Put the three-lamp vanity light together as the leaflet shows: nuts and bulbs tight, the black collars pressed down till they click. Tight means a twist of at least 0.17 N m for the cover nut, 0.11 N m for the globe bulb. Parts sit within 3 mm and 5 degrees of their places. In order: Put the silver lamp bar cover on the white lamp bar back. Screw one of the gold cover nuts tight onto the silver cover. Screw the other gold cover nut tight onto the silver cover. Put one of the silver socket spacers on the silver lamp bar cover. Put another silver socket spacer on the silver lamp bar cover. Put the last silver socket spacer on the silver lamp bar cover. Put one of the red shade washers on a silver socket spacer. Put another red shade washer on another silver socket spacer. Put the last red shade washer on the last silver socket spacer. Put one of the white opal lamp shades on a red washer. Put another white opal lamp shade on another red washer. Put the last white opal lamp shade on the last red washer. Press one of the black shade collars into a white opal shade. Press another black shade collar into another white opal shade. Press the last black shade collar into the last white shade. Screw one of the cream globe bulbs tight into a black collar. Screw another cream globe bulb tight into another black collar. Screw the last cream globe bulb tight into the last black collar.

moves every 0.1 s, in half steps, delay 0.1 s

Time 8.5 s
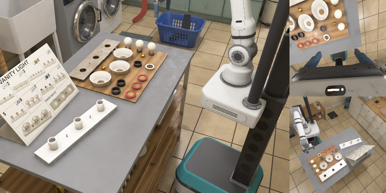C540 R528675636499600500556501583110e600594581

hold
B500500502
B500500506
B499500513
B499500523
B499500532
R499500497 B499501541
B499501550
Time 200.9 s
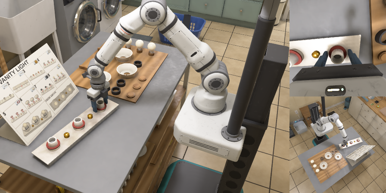C540 R451746520500600500558500582067e511617517

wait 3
R500484500
R500466500500500500460
R500444500500496500460
R502434501503490499460
R500444504506484496500
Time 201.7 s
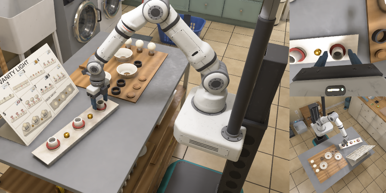C540 R451736520500600501555499583057e516612516

R502462510506480496465
R501476522507474494500
R503482537509470495500
R505486551511466496500
R506492558511464496500
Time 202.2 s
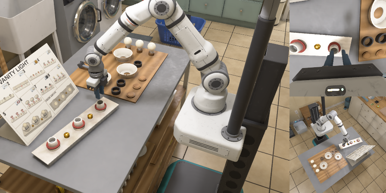C540 R452730527503600508534491594022e519610517

R505494564513464495500
R504496563514464498500
R503498565514464498500
R505498566513464500500
R503500565513464500500
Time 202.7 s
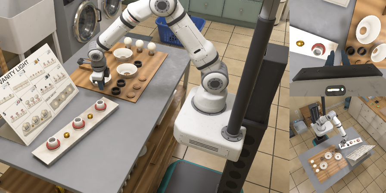C540 R453729544500598520502480598022e520609521

R502502563513462501500
R503506561513462501500
R502510558513464501500
R501514551514464504500
R499520544514464504500
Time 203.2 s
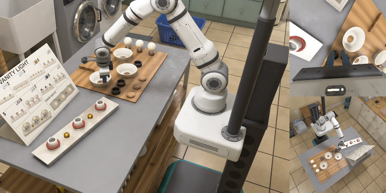C540 R453731559491595529471469591022e522609526

R499524535511466505500
R497528525509470504500
R498526514507476503500
R499520506505484503500
R500510500503492504500
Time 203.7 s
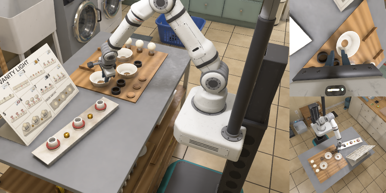C540 R453737564481593533453462579022e520611529

R500504500
hold
R500500500
hold
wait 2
R498512504
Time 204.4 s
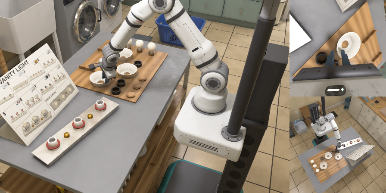C540 R453738564479592533451461578022e520611529

R497526505
R496534509
R494530508
R496528509
R496524509
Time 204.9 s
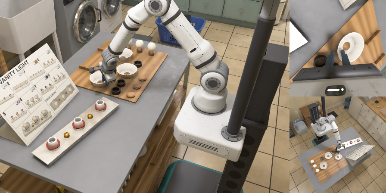C540 R451745566479592533451461578022e515616532

R497516507
hold
hold
R501498498500500500478
hold
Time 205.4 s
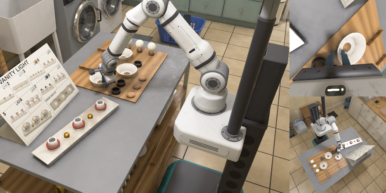C540 R451747567479592533451461578022e514617533

hold
hold
hold
hold
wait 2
R500484500
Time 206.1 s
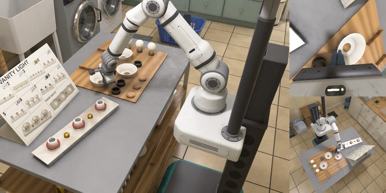C540 R451747567479592533451461578002e514617532

R500466500
R500438500500496500500
R500422500500494500500
R497418492500492500500
R494428480500490500500
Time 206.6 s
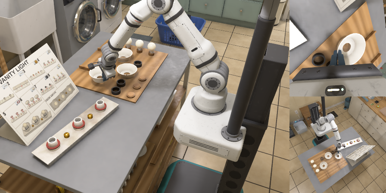C540 R451734567478592532449461577002e523609530

R484446449501486498500
R477462421501484498500
R469478400500484500500
R468490393499486502500
R470498389500486500500
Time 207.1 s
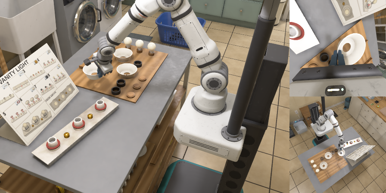C540 R445723547474592529439461569002e526605520

R470500389500484500500
R468500388500484500500
R469500391499486502500
R470500389499486502500
R470498389500486500500
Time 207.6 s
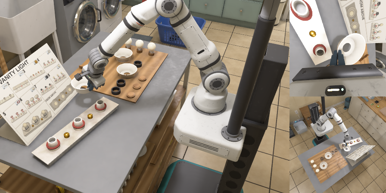C540 R438723521471592526432461561002e523607508

R470498389498486499500
R468500388498484499500
R467500390499484502500
R470500389499486502500
R470498389500486500500
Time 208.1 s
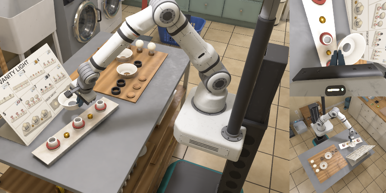C540 R430723493468592522424461552002e518612496

R470500389500486500500
R469502391500484500500
R471504392499484502500
R472508399499486502500
R475516411500486500500
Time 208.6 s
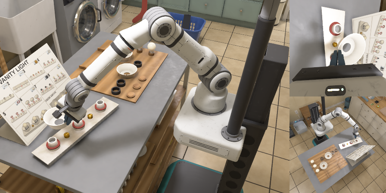C540 R422724463465592518418461541002e513620483

R483524437498488499500
R490526464497492501500
R498516486499496502500
hold
hold
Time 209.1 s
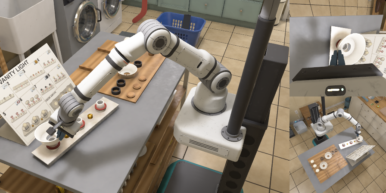C540 R419729453464592515415461536002e511625479

hold
R499498502
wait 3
R500502500
R500506500
R502510501
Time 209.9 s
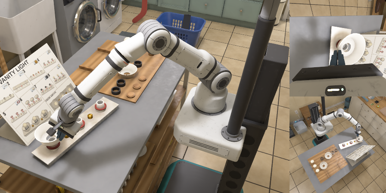C540 R419730453464592515415461536002e510626479

R502512501
R500512500
R500510500
R500510500
R500512500
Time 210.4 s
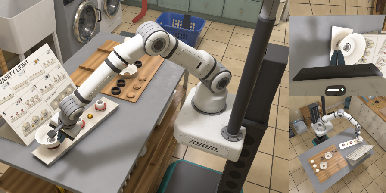C540 R419732454464592515415461536002e509627478

R500514500
R500512500
R500510500
R500510500
R500512500
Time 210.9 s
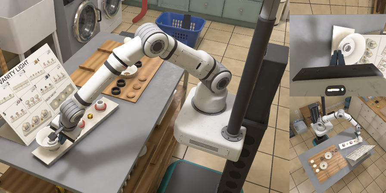C540 R419735454464592515415461536002e508628478

R500510500
R500512500
R500510500
R500506500
hold
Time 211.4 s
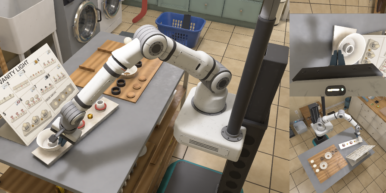C540 R419738454464592515415461536002e508629477

hold
R500502500498500499518
hold
hold
hold
hold
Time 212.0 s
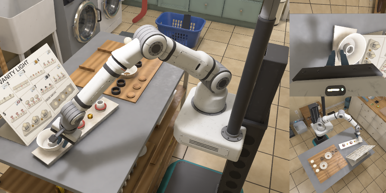C540 R419738454464592515415461536020e507630478

hold
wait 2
R506484496
R511466494500500500503
R513448495502502501500
R513442500500506500500
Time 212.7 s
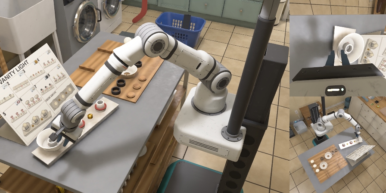C540 R421731453464592515416461536023e510626478

R515448516500510500500
R519460535500512500500
R530474565500516500500
R539486587500518500500
R548492602500520500500
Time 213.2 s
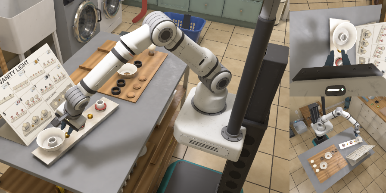C540 R427723464466592519420461546023e517617484

R549496607501520498500
R551498608501520498500
R550500610500520500500
R551500608500520500500
R551500608501520498500
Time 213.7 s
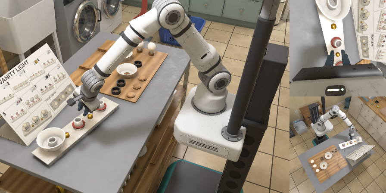C540 R440723492470592524429461559023e524608497

R549500607503520499500
R549498607502520501500
R551498608500520500500
R551500608500520500500
R551500608501520498500
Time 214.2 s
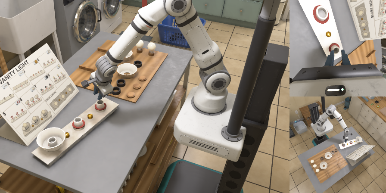C540 R454723522475592530442461572023e531602508

R551500608501520498500
R551498608500520500500
R551500608502520501500
R549500607503520499500
R549500607501520498500
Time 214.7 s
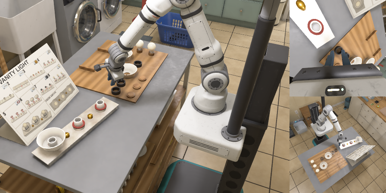C540 R466723547480592533454461580023e537599518

R551500608501520498500
R552500606500520500500
R550508605502522501500
R550522601502522501500
R541544583501522498500
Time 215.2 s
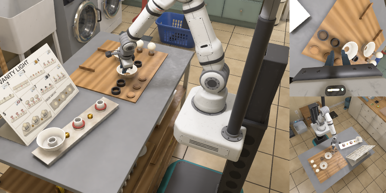C540 R479725573486592536469461587023e540599529

R531560561501522498500
R515560534503518499500
R507546514502510501500
R503524504
R502508501500502500500
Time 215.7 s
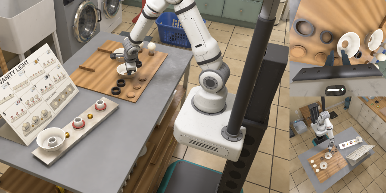C540 R483737582491592538480461590023e532605537

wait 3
R500500500
hold
hold
R499514506
R499528513
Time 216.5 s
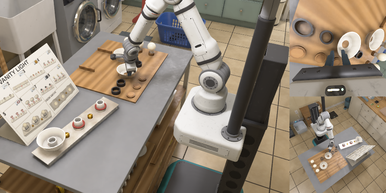C540 R483738582492592538481461590023e531606538

R498534514
R496530514
R498528510
R498526510
R499516506
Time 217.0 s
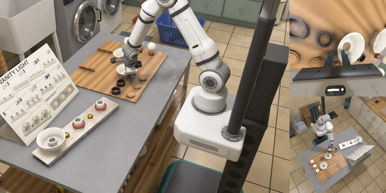C540 R482746586492592538481461590023e526611542

R499506502
hold
R500500500500500500477
hold
hold
hold
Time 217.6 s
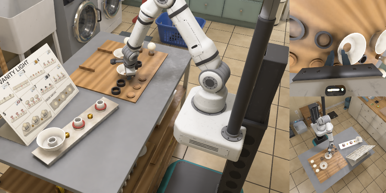C540 R482747586492592538481461590018e525611543

hold
hold
hold
hold
R500482500
